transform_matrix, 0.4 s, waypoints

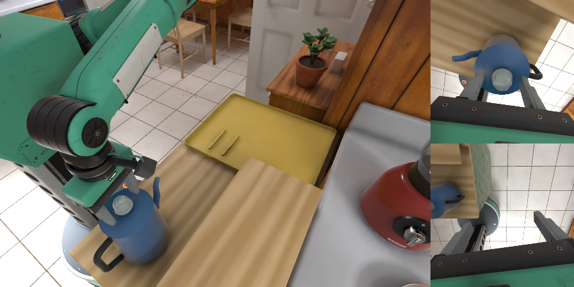R 449 -412 1205, 0 0 -100, 0 -100 0, 110. L 466 -135 1049, 0 -1 -100, 0 -100 1, 64. Base. Camera 731 -258 1459, -28 61 -74, 92 40 -2
right matrix: 1.000 0.000 -0.002 0.449 0.000 -1.000 0.001 -0.412 -0.002 -0.001 -1.000 1.205; gripper: 0.110
left matrix: 1.000 -0.001 0.001 0.466 -0.001 -1.000 -0.007 -0.135 0.001 0.007 -1.000 1.049; gripper: 0.064
base: 0.000 0.000 0.000

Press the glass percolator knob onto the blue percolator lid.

right matrix: 1.000 0.000 -0.003 0.449 0.000 -1.000 0.001 -0.412 -0.003 -0.001 -1.000 1.205
left matrix: 1.000 -0.001 0.001 0.456 -0.001 -1.000 -0.007 -0.135 0.001 0.007 -1.000 1.116; gripper: 0.100
